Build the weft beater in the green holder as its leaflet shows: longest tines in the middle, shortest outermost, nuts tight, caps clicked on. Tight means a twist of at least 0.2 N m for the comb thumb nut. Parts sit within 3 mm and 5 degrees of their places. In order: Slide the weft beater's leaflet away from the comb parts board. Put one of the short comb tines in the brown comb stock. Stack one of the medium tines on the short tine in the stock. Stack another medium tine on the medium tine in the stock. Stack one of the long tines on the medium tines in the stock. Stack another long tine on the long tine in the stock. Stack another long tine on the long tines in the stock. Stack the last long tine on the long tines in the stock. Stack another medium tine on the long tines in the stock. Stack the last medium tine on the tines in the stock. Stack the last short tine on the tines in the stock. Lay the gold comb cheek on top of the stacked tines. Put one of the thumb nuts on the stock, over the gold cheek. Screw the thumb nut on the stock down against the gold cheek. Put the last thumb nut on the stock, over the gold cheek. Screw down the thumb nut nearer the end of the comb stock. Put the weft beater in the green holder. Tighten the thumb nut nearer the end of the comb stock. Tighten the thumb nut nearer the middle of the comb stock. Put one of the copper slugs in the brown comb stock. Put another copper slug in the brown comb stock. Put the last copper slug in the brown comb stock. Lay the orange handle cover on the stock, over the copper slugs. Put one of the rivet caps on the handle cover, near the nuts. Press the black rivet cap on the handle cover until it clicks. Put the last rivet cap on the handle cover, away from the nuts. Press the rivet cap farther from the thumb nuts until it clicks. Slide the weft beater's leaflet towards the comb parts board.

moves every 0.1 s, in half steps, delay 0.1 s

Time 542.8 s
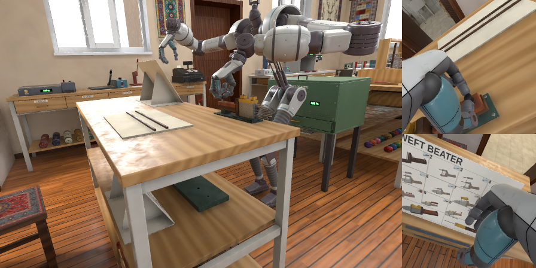C517 R451488668530595496412526460050t521523653i530593655m506593655e503464783 L524539505501600500586499551002t525458633i527426635m509445583e658484485

L500510500
L500510500
L500512500
L500512500
L500510500
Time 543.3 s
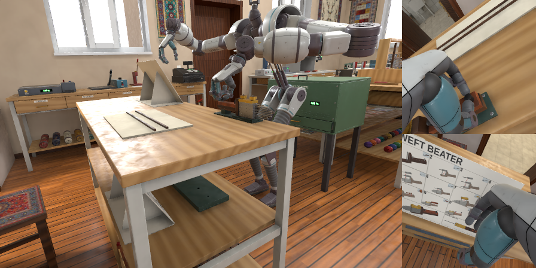C517 R451488668530595496412526460050t521523653i530593655m506593655e503464783 L524541505501600500586499551002t525458633i527426635m509445583e658485485

L500508500
hold
L500500500
Lt500497499i500503499m500500499
hold
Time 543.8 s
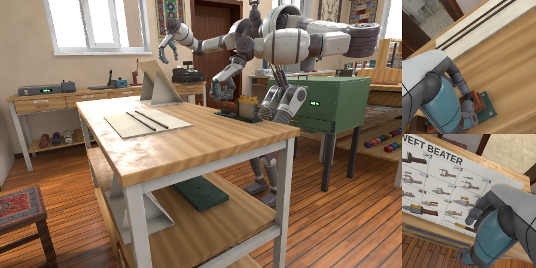C517 R451488668530595496412526460050t521523653i530593655m506593655e503464783 L524542505501600500586499551002t525458633i527426635m509445583e658485485

hold
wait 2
Lt500498499i500502499m500500499
Lt500499500i500501500m500500499
Lt500501500i500499500m500500501
Lm500500501
